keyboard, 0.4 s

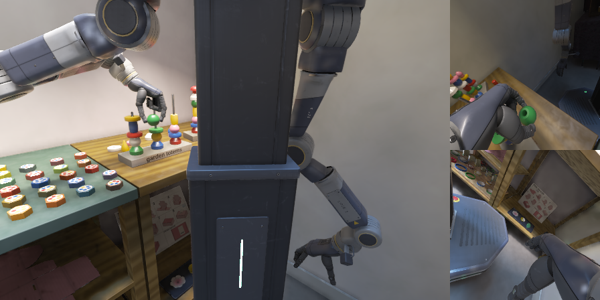R 300 626 599, 0 100 0, -80 0 60, 96, tips 15 -12 123, 21 106 124, 4 106 125, -13 107 122, -28 104 102. L -237 158 781, 8 98 -18, -91 0 -41, 23, tips 15 -19 124, 15 -70 125, 7 -45 63, -10 -41 57, -22 -41 51. Base. Camera 1172, 0 32 95, 100 -1 0

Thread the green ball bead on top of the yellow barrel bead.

L> d21 r56 w72 q13 x15 ring -1 -1 -1 little 0 -1 -1
